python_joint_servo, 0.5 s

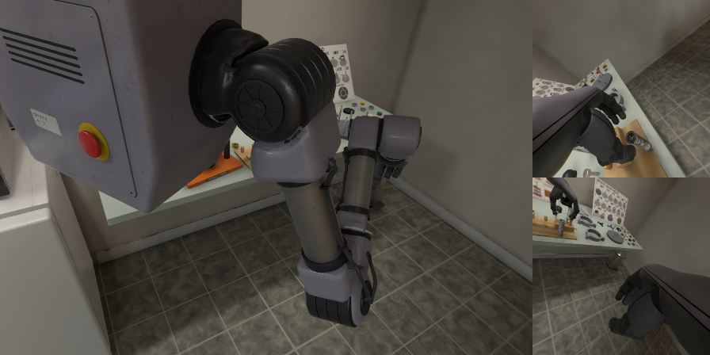R joints 0 20 130 20 -90 10, 445 -313 993, 0 3 -100, 100 8 1, 31, tips 15 24 124, 22 69 125, 5 70 126, -11 40 66, -27 38 59. L joints 44 -16 49 3 -60 -24, 691 64 909, 0 0 -100, -86 51 0, 46, tips 15 -16 124, 23 -77 125, 5 -77 125, -11 -40 66, -27 -38 59. Torso joints 598. Base. Camera -289 -374 1479, 73 36 -58, 48 -87 6
right.servo_j([0.005, 0.351, 2.265, 0.352, -1.573, 0.174])
right.gripper.move(0.031)
right.move_thumb(0.015, 0.024, 0.124)
right.move_index(0.022, 0.069, 0.125)
right.move_middle(0.005, 0.070, 0.126)
right.move_ring(-0.011, 0.040, 0.066)
right.move_little(-0.027, 0.038, 0.059)
left.servo_j([0.773, -0.271, 0.859, 0.055, -1.050, -0.420])
left.gripper.move(0.046)
left.move_thumb(0.015, -0.016, 0.124)
left.move_index(0.023, -0.077, 0.125)
left.move_middle(0.005, -0.077, 0.125)
left.move_ring(-0.011, -0.040, 0.066)
left.move_little(-0.027, -0.038, 0.059)
torso.move(0.598)
base.move(0.000, 0.000, 0.000)

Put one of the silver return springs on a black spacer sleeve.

right.move_thumb(0.014, 0.023, 0.124)
right.move_index(0.023, 0.069, 0.125)
left.servo_j([0.792, -0.258, 0.735, 0.076, -0.944, -0.435])
left.gripper.move(0.031)
left.move_thumb(0.015, -0.024, 0.124)
left.move_index(0.023, -0.069, 0.125)
left.move_middle(0.005, -0.068, 0.125)
